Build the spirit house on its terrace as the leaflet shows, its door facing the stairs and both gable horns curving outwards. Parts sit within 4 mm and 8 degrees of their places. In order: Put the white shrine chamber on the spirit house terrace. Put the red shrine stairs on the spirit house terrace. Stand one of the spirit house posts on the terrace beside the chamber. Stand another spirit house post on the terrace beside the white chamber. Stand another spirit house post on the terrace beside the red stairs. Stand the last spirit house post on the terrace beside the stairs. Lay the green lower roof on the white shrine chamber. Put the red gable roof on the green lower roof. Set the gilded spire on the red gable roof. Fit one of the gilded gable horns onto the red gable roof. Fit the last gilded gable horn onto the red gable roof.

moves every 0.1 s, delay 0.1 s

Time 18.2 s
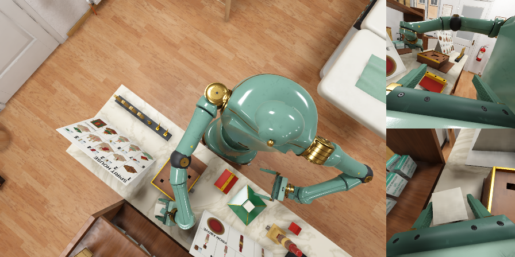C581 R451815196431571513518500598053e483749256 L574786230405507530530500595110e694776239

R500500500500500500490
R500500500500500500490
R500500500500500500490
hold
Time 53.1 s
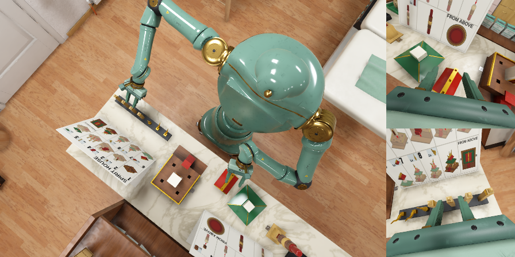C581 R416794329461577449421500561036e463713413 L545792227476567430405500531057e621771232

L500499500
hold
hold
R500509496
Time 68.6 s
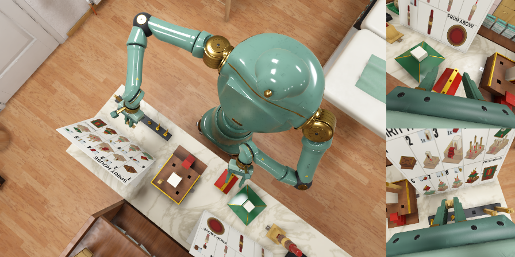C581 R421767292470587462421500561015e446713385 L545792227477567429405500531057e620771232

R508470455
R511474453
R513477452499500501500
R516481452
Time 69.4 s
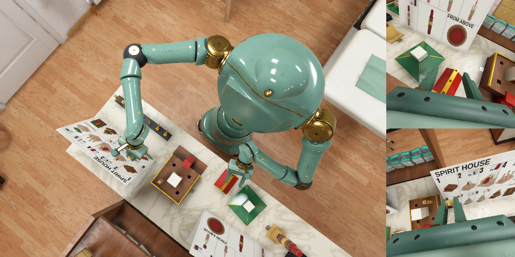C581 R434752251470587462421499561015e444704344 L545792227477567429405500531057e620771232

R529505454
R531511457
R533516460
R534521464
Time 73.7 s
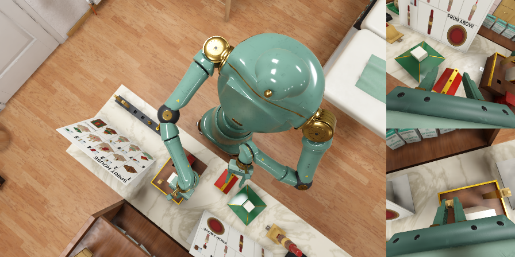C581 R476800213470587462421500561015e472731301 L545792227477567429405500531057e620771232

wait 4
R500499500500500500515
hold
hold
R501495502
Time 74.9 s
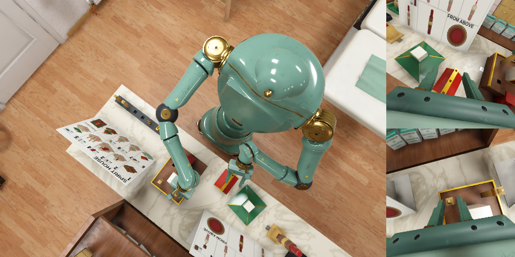C581 R477794215470588462421500561030e469727302 L545792226477567429405500531057e620771232

R503458505
R502455503
R501456502
R501463500
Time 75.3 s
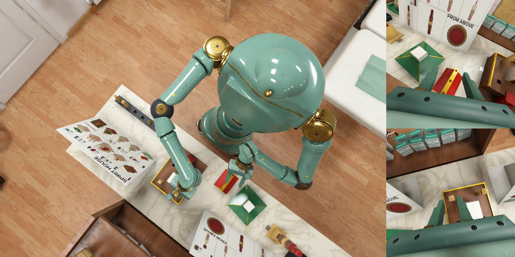C581 R478777217470588462421500561030e466715304 L545792227477567429405500531057e620771232

R501472500
R500484500
hold
hold
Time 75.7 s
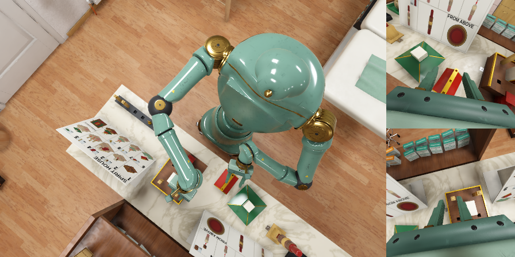C581 R478767217470588462421499561030e466711304 L545792226477567429405500531057e620771232

hold
R501500501
R501501502500499499500
R501505504501496497500
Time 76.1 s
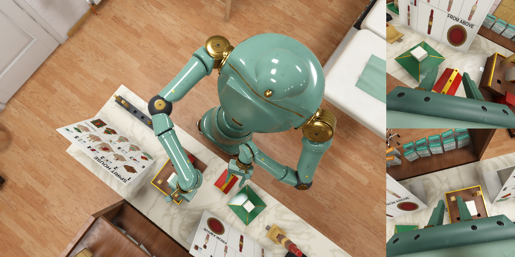C581 R478767217471588462421500561030e466711304 L545792226477567429405500531057e620771232

R502510508502493495500
R503514512503490492500e488506512
R505517515503487489500e485507516
R507518518502484487500e482511521
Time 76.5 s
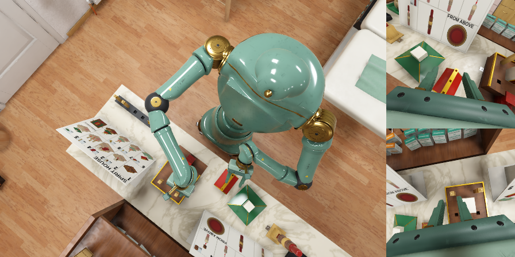C581 R480773221487592463413507549030e461714309 L545792226477567429405500531057e620771232

R510518522500482485500e479515528
R511515525497481483500e478516533
R511511527493481481500e477516539
R510505528489483480500e478517544
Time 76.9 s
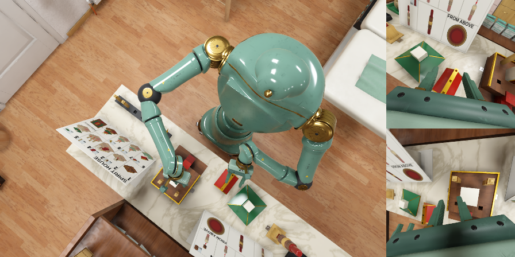C581 R484780232520589459408531523030e452720323 L545792226477567429405500531057e621771232

R507499528484485479500e480518548
R501492528480489481500e482515554
R493486528477495484500e486515557
R484480527474501487500e490512561
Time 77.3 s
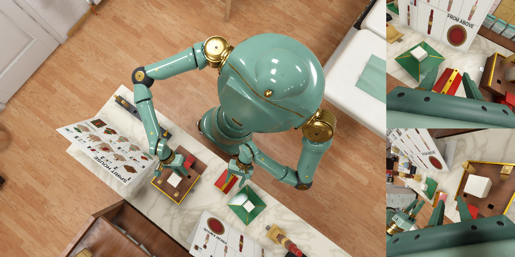C581 R485777243548566443418557496030e445727345 L545792226477567430405500531057e621771232

R474478527474507490500e494507564
R464480529476513495500e499504562
R454483533479519501500e504500563
R447487537483523505500e508494561
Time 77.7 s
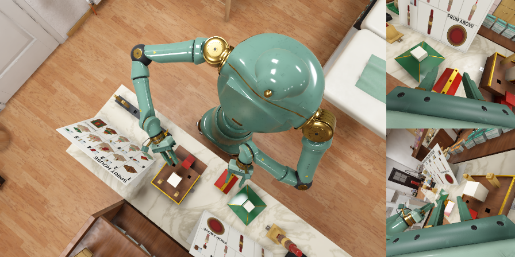C581 R470768256539538416420559489030e444728372 L545792226477567430405500531057e620771232

R445493542489524509500
R444499547496526512500
R446504553502526513500e518483550
R452508556507524514500
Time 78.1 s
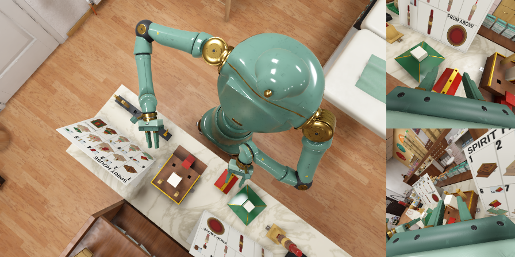C581 R445768278495535406412543520030e450722395 L545792227477567429405500531057e620771232

R459512559512522514500
R466512559515519513500
R474513557517516511500
R481513554518513509500
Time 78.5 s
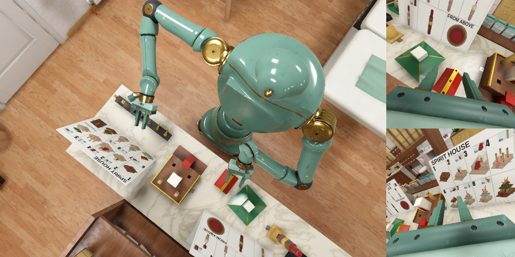C581 R432772300467548419415522547030e459713409 L545792227477567429405500531057e620771232

R487511548517510507500
R492508540515507505500
R495506531512505503500
R498504522508504502500
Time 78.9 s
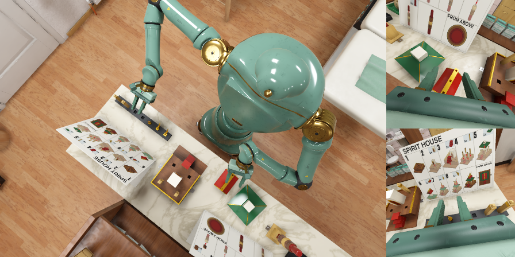C581 R428776318454561435420503560030e465706415 L545792227477567429405500531057e620771232

R499502512505502501500
R500501504
R500500501
hold
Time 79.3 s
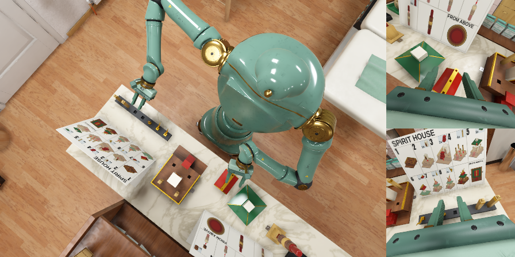C581 R428777321453563438421500561030e466705416 L545792227477567429405500531057e620771232

hold
R495504505500500500506
R488509511
R481512518
R476514524
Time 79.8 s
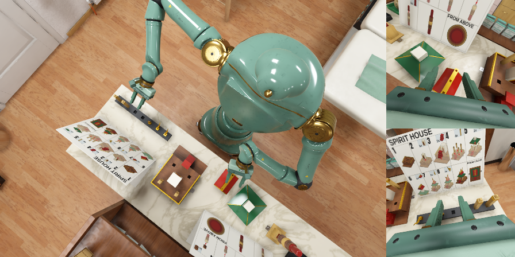C581 R425779324453563438421500561036e467704416 L545792227477567429405500531057e620771232

R472516527
R471518528
R473520523
R477521516
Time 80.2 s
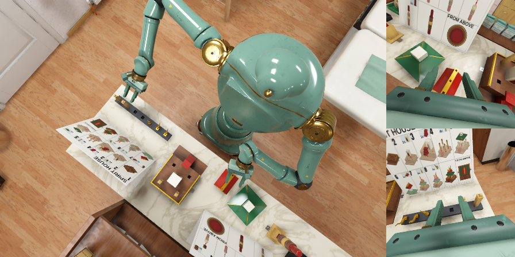C581 R413787335453563438421500561036e467707418 L545792227477567429405500531057e620771232

R484519507
R490514500500501501500
R496507498
hold
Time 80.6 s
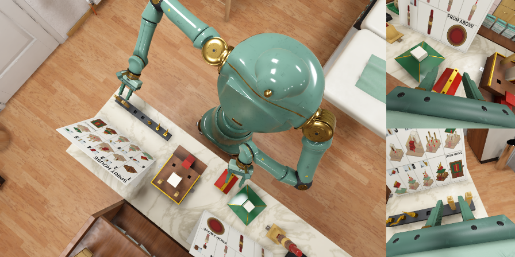C581 R406794337452563438421500561036e465713416 L545792227477567429405500531057e620771232

hold
hold
hold
R499509494499499499500
R497517488499499498500
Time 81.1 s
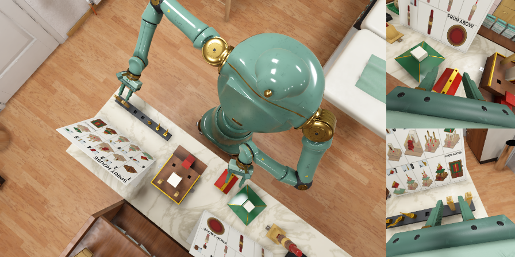C581 R406795337452563439421500561036e465714415 L545792227477567429405500531057e620771232

R495520486499499499500
R495520488
R495515491
R497510495
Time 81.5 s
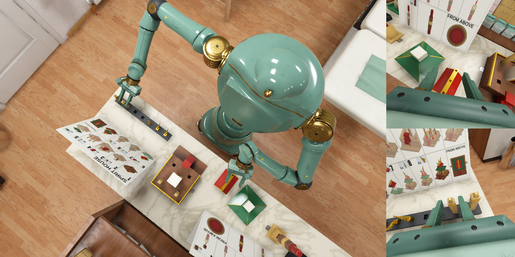C581 R404803332454563437420502560036e460720410 L545792227477567429405500531057e620771232

R499505498
hold
hold
R500500500500500500464
